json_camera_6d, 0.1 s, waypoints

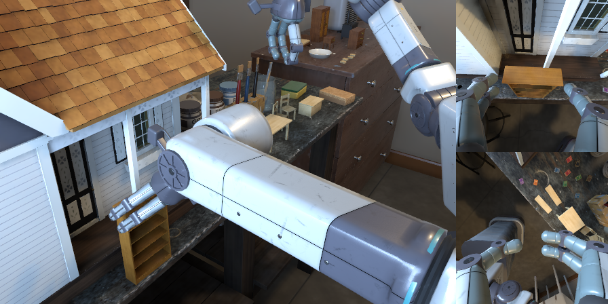R 121 -194 880, 0 87 49, -25 -48 84, 26, tips 0 -22 129, 12 21 130, -12 21 130. L -125 79 664, -56 40 73, 61 -39 69, 104, tips 0 61 146, 12 -61 147, -12 -61 147. Camera 561, 0 -87 -49
{"right": {"position": [0.121, -0.194, 0.880], "rotation": [-0.967, 0.124, -0.221, -0.253, -0.478, 0.841], "gripper": 0.026, "thumb": [0.000, -0.022, 0.129], "index": [0.012, 0.021, 0.130], "middle": [-0.012, 0.021, 0.130]}, "left": {"position": [-0.125, 0.079, 0.664], "rotation": [-0.560, -0.828, 0.022, 0.610, -0.394, 0.687], "gripper": 0.104, "thumb": [0.000, 0.061, 0.146], "index": [0.012, -0.061, 0.147], "middle": [-0.012, -0.061, 0.147]}}

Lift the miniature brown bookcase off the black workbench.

{"right": {"position": [0.121, -0.194, 0.880], "rotation": [-0.971, 0.118, -0.210, -0.241, -0.480, 0.844], "gripper": 0.027, "thumb": [0.000, -0.022, 0.129], "index": [0.012, 0.021, 0.130], "middle": [-0.012, 0.021, 0.130]}, "left": {"position": [-0.136, 0.087, 0.679], "rotation": [-0.574, -0.819, 0.020, 0.594, -0.399, 0.698], "gripper": 0.102, "thumb": [0.000, 0.059, 0.146], "index": [0.012, -0.059, 0.147], "middle": [-0.012, -0.059, 0.147]}}
